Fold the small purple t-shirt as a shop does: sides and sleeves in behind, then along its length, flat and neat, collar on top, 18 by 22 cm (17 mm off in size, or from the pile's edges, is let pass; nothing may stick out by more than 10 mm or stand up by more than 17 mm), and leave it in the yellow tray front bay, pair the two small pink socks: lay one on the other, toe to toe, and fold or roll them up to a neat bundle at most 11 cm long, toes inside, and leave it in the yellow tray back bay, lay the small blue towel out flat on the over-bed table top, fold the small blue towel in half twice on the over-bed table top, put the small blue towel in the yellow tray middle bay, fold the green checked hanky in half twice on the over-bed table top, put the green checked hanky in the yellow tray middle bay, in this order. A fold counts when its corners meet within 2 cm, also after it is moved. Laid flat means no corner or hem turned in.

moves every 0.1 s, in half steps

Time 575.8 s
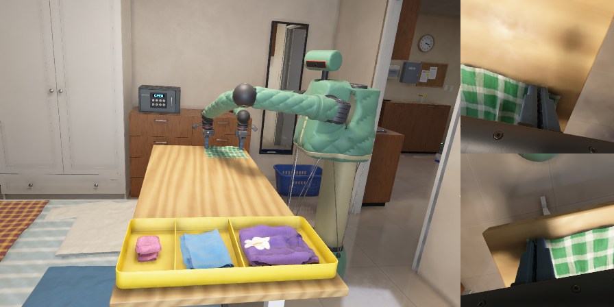C516 R522637751500600500517500402002e518567875 L466636744500600500483500599014e519536638

L502484500500500500540
L502488500502500502521
L500492500
hold
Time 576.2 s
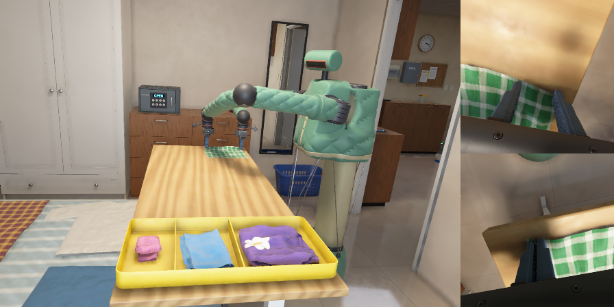C516 R522637751500600500517500402002e518567875 L466634744500600501483499599046e520536637

hold
hold
L501496506500504500500
L500494514500508500500e491506525
L498494518498508500500
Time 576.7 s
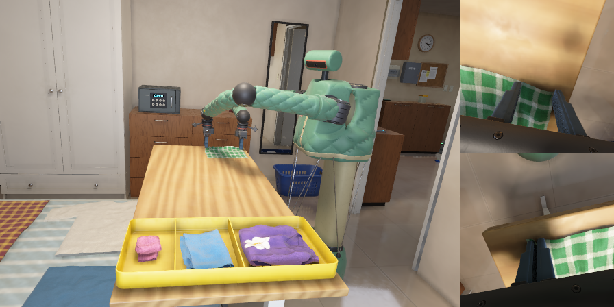C516 R522637751500600500517500402002e518567876 L465634746500600500487500599046e519535639

L496494517498508500500
L497494508
L500496502
hold
hold
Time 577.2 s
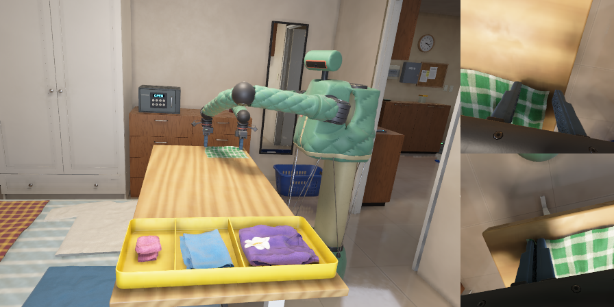C516 R522637751500600500517500402002e518567875 L465634748500600500489500599046e518535642

L508500499500500500490
L512504499
L510506497
L504506498
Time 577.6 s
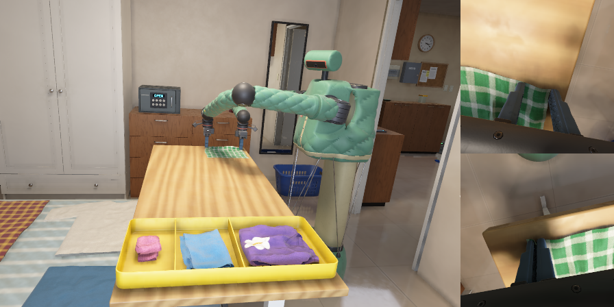C516 R522637751500600500517500402002e518567875 L466635748500600500490500599036e518536641

L502504498
L502504500
L502502500
L502502498
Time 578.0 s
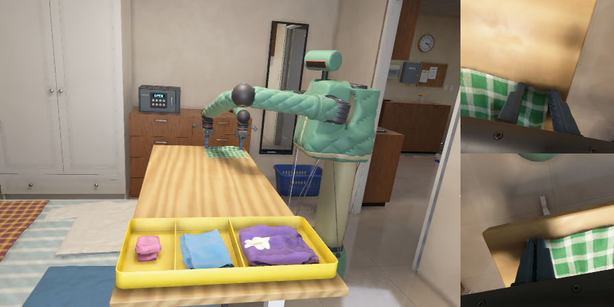C516 R522637751500600500517500402002e518567875 L466636748500600500489500599036e518537642

L502502498
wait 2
L504500500500500500497
L504500498
hold
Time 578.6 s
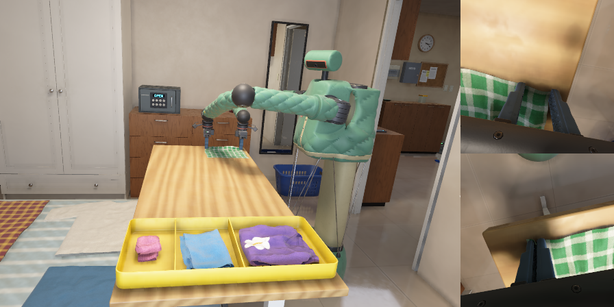C516 R522637751500600500517500402002e518567875 L466637748500600500489500599034e518537641

L502500498500500500497
hold
L502500498500500500497
hold
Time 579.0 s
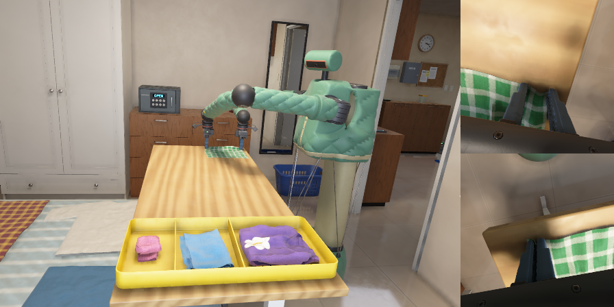C516 R522637751500600500517500402002e518567875 L466637748500600500490500599029e518537641

L504500498500500500497
hold
L502500500500500500497
hold
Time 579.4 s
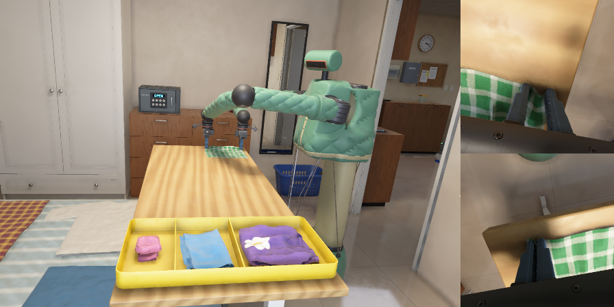C516 R522637751500600500517500402002e518567875 L466637748500600500490500599023e518537641

L502500498500500502497
hold
L504500498500500500497
hold
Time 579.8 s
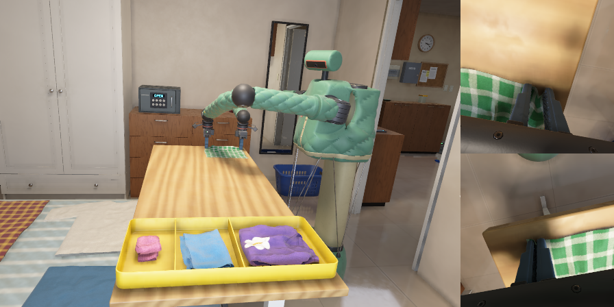C516 R522637751500600500517500402002e518567875 L466637748500600500490500599018e518537641

L502500498500500500497
hold
L502500500500500500497
hold
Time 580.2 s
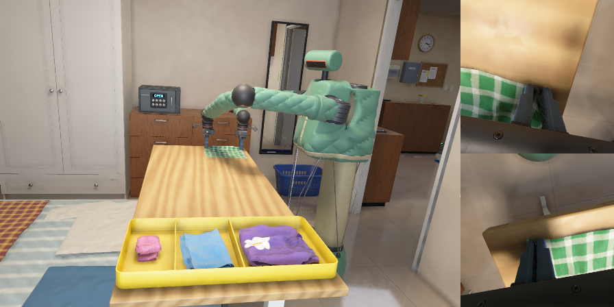C516 R522637751500600500517500402002e518567875 L466637748500600500490500599013e518537641

L504500498500500500497
hold
L502500498500500500497
hold
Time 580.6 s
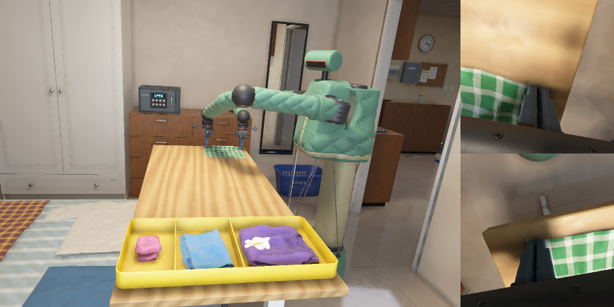C516 R522637751500600500517500402002e518567875 L466637748500600500490500599004e518537641

L502500498500500500497
hold
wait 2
L504500498
L503500496500500502507
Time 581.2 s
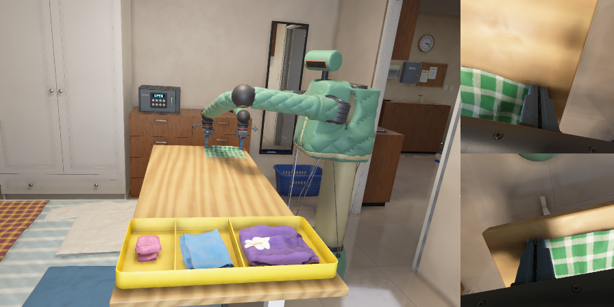C516 R522637751500600500517500402002e518567875 L466637748500600500490500599001e518537641

hold
hold
L501500496
L503500494
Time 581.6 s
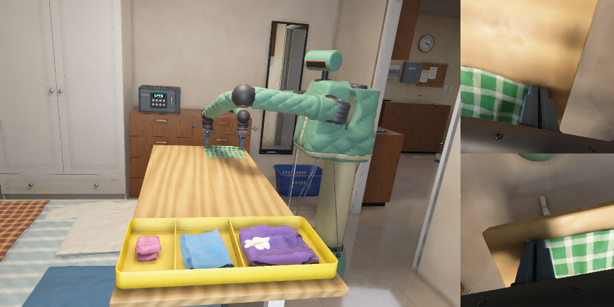C516 R522637751500600500517500402002e518567875 L466637748500600500490500599002e518537641

hold
L501500494
hold
hold
L503500496
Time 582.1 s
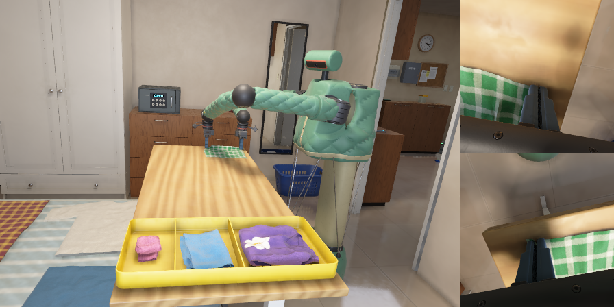C516 R522637751500600500517500402002e518567875 L466637747500600500490500599002e518537640

L503500494
hold
L501500494
hold
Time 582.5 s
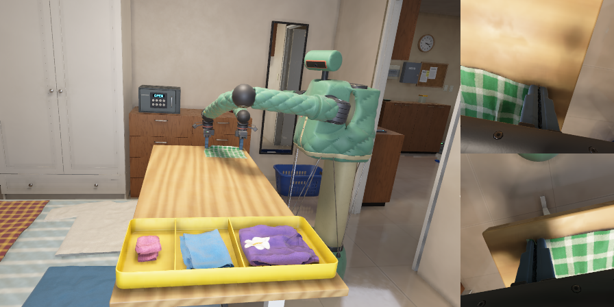C516 R522637751500600500517500402002e518567875 L466637746500600500490500599002e519537640

hold
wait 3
R504498498 L501498496500500500490
R504494498 L501494496e497502508
R503488496 L501486496500498500500
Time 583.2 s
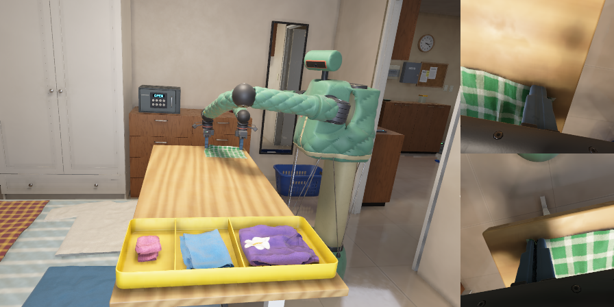C516 R522636751500600500517500402002e518567875 L466636746500600500490500599000e519537640

R503480496502500500500 L503476496502498500500
R505474493504500501500 L505472491504498501500
R503480494 L503478492
hold
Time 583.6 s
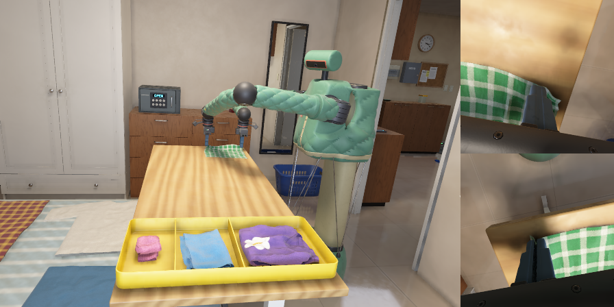C516 R523632750499600502517502402002e516565874 L466632745499600502488498599000e520534637

R502498500
L502498500500500500540
L505492505500498500540
L508488513498496500540
